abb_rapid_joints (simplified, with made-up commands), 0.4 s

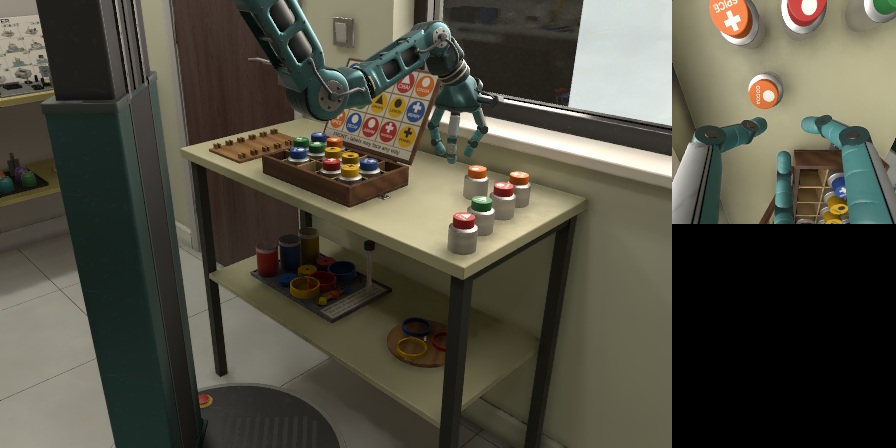R joints -33 23 89 -12 -75 -160, 499 245 89, -1 1 -100, -98 -22 1, 47, tips 0 -32 152, 28 16 153, -27 16 153. Torso joints 685. Base. Camera 233 -998 498, 1 91 -42, 100 -2 -1
MoveAbsJ [-32.6,22.7,89.3,-12.3,-74.6,-160.3], v10, fine, tool0;
g_MoveTo 47.1;
Set_thumb [0.0,-31.5,152.4];
Set_index [28.0,16.2,153.0];
Set_middle [-27.4,15.8,152.7];
Set_torso [685.5];
Set_base [0.0,0.0,0.0];

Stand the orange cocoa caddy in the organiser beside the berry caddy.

MoveAbsJ [-29.0,28.1,77.8,-15.0,-68.5,-157.0], v150, fine, tool0;
g_MoveTo 47.5;
Set_thumb [0.0,-31.6,152.4];
Set_index [28.3,15.9,153.0];
Set_middle [-27.3,15.6,152.7];
